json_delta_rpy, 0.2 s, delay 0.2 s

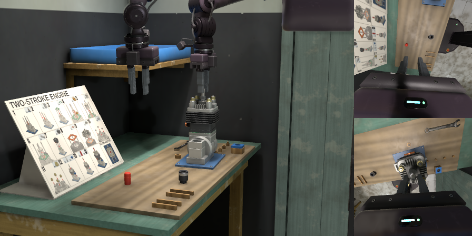R 444 -230 259, 0 0 -100, -12 -99 0, 25. L 522 118 293, 0 -11 -99, -100 -5 0, 26. Base. Camera -92 1473 475, 34 -92 -17, -94 -35 0

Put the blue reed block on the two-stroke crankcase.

{"right": {"position": {"x": -9.3, "y": -15.9, "z": 12.8}, "rotation": {"roll": -0.3, "pitch": -0.8, "yaw": 6.1}, "grip": 0.29}, "left": {"position": {"x": -0.1, "y": 0.4, "z": 0.0}}}
